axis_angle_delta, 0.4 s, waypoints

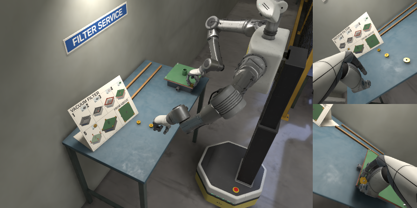R 457 -63 101, 0 0 -100, 99 -12 0, 18, tips 16 33 133, 26 68 135, 6 67 135, -12 46 60. L 422 504 173, 0 -1 -100, -100 0 0, 9, tips 16 -33 134, 16 -69 135, 7 -47 80, -11 -44 71. Base. Camera 11 1354 1250, 34 -65 -68, -88 -47 0

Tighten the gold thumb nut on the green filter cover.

right position: 0.0 -0.1 0.0; rotation: -0.01 -0.01 -1.00 19.8; gripper: 0.4; thumb: -0.1 2.6 -0.9; index: -0.2 -1.2 -0.4; middle: 0.0 -1.2 -0.5
left position: 0.0 0.0 0.0; gripper: 0.9; thumb: 0.0 0.0 0.0; index: 0.0 -0.1 0.0; middle: 0.0 0.0 0.0; ring: 0.0 -0.1 0.0
base: 0.0 0.0 0.0
